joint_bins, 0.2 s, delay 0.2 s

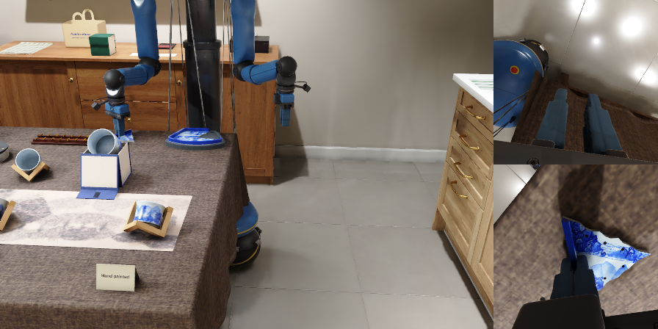R joints 10 -10 111 0 -101 -156, 367 -265 801, 0 0 -100, 55 83 0, 5. L joints 36 -6 117 0 -111 -114, 331 399 858, 0 0 -100, 98 21 0, 22. Torso joints 700. Base. Camera 2149 398 1515, -90 -7 -42, -8 100 0

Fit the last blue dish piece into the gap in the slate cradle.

128 129 137 128 118 128 0 128 128 128 128 128 128 60 128 128 128 128
